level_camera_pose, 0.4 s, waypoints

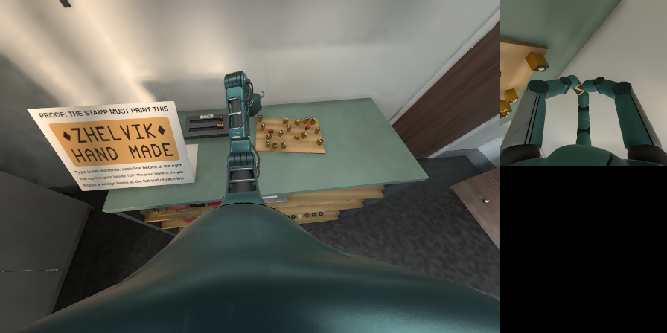R 22 508 637, 22 56 80, -22 -77 60, 14, tips 0 -19 152, 6 4 146, -17 10 152. Base. Camera 599, 0 86 51, 100 0 0
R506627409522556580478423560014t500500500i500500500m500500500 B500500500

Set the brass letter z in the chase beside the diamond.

R497626408543552573523415547000t500510496m513493493
